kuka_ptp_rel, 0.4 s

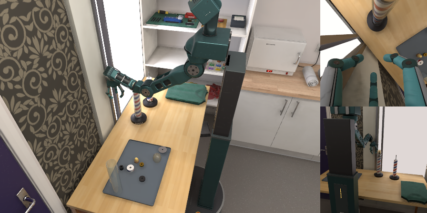R joints 2 47 65 -37 -92 -126, 630 -93 301, -3 -3 -100, -42 91 -1, 56, tips 0 -36 152, 31 18 152, -31 18 152. Torso joints 790. Base. Camera -56 1059 1271, 23 -73 -64, -96 -29 -1

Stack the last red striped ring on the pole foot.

PTP_REL {A1 -8.60, A2 -7.01, A3 2.92, A4 -1.53, A5 0.26, A6 4.62}
